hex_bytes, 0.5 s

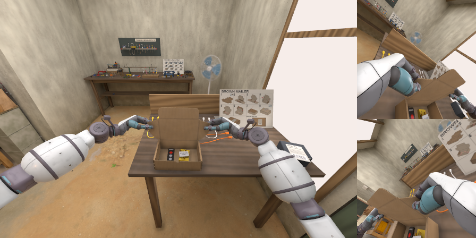R 160 417 592, -97 24 6, 6 0 100, 0, tips 22 50 153, 29 67 154, 6 69 154. L -160 417 605, 97 25 -3, -3 0 -100, 0, tips 22 -48 153, 31 -65 155, 6 -66 154. Base. Head 0 31. Camera 1414, 0 52 85, 100 0 0

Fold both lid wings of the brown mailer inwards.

7FF7CB8045747F9875FF7800800800800800800800800800804823819A7F802792FFF800800800800800800800800800800800800800800
